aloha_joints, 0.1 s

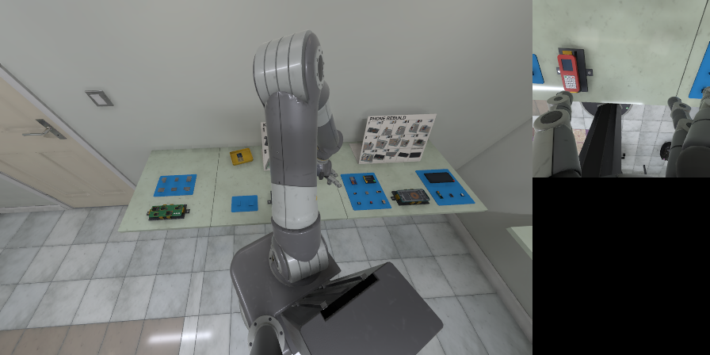R joints 9 28 -45 130 27 40 23, 323 -300 186, 0 0 -100, -42 -91 0, 152, tips 0 -93 176, 30 125 157, 0 91 178, -30 124 157. Torso joints 857. Base. Head -28 55. Camera 4 123 916, 51 -27 -82, -47 -88 0
[0.152, 0.495, -0.784, 2.277, 0.467, 0.693, 0.394, 1.00, 0.000, -0.093, 0.176, 0.030, 0.125, 0.157, 0.000, 0.091, 0.178, -0.030, 0.124, 0.157, 0.857, 0.000, 0.000, 0.000, -0.489, 0.959]

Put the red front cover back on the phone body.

done
